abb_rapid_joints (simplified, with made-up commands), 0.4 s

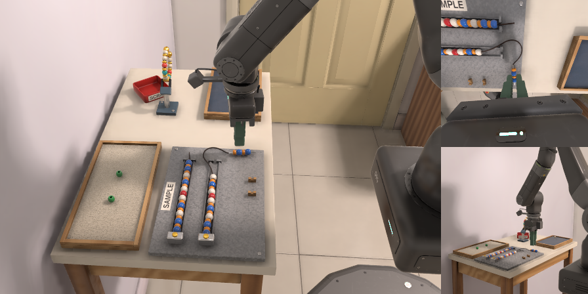R joints 9 41 104 0 36 -16, 456 -132 47, 0 0 -100, 12 -99 0, 8. Torso joints 484. Base. Camera 443 575 637, 6 -75 -66, -100 -7 0
MoveAbsJ [9.4,40.8,103.8,-0.2,35.6,-16.2], v10, fine, tool0;
g_MoveTo 7.8;
Set_torso [484.4];
Set_base [0.0,0.0,0.0];

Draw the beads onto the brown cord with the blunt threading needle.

MoveAbsJ [9.8,40.6,105.7,-0.3,33.9,-16.5], v20, fine, tool0;
g_MoveTo 8.9;
